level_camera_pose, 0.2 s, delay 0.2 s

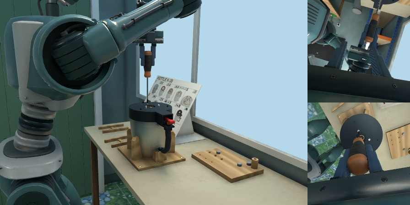R -23 59 992, 0 100 0, 95 0 31, 29. L -100 -23 1106, 24 46 -85, 95 9 31, 46. Base. Camera 1207, 0 21 98, 100 -1 0
R494515498500600500595500531029 L475494526524546415595509531046 B500500500

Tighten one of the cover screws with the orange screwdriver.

R494515498500600500532500595000
